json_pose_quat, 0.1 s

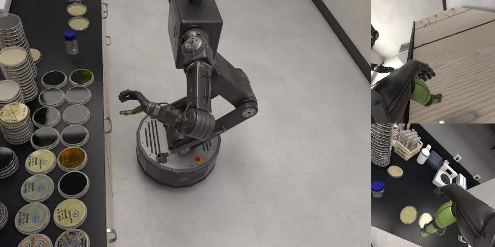R 488 -171 1169, 0 0 -100, 100 0 0, 96, tips 15 -12 123, 21 106 124, 4 106 125, -13 107 122, -28 104 102. L 328 198 764, 93 -10 -35, 7 99 -11, 50, tips 15 -15 125, 21 -79 125, 4 -79 125, -12 -80 122, -27 -82 109. Camera 337 1193 1886, -18 -61 -77, -98 16 11
{"right": {"position": [0.488, -0.171, 1.169], "rotation": [0.001, -0.707, -0.707, 0.001], "gripper": 0.096, "thumb": [0.015, -0.012, 0.123], "index": [0.021, 0.106, 0.124], "middle": [0.004, 0.106, 0.125], "ring": [-0.013, 0.107, 0.122], "little": [-0.028, 0.104, 0.102]}, "left": {"position": [0.328, 0.198, 0.764], "rotation": [0.568, -0.003, 0.821, -0.063], "gripper": 0.050, "thumb": [0.015, -0.015, 0.125], "index": [0.021, -0.079, 0.125], "middle": [0.004, -0.079, 0.125], "ring": [-0.012, -0.080, 0.122], "little": [-0.027, -0.082, 0.109]}}

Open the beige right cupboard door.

{"right": {"position": [0.487, -0.171, 1.170]}, "left": {"position": [0.330, 0.248, 0.762], "rotation": [0.578, -0.003, 0.816, -0.018], "thumb": [0.015, -0.014, 0.125]}}
